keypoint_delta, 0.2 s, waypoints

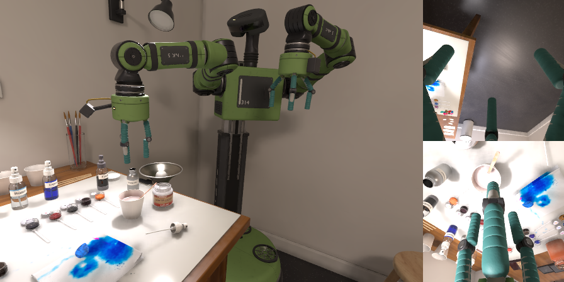R -188 172 546, 0 100 6, 78 4 -62, 48. L 223 49 647, 0 100 0, 97 0 24, 102. Camera 353, 1 23 97, 100 -5 0

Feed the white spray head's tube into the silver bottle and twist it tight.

R532524469493501481504499521 L500500500
